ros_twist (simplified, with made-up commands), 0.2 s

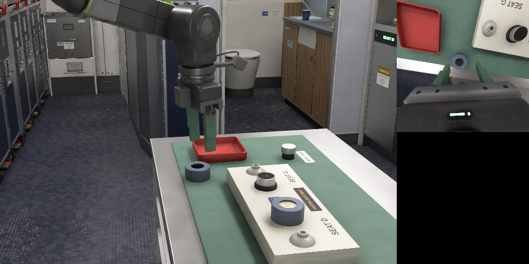R 451 306 91, 6 2 -100, 51 -86 1, 62. Camera 547 -599 416, -11 94 -32, 99 11 -1

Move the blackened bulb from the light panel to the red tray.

twist: {linear: {x: 0.089, y: -0.070, z: 0.076}, angular: {x: 0.18, y: -0.52, z: -0.34}}
gripper: {position: 0.059}
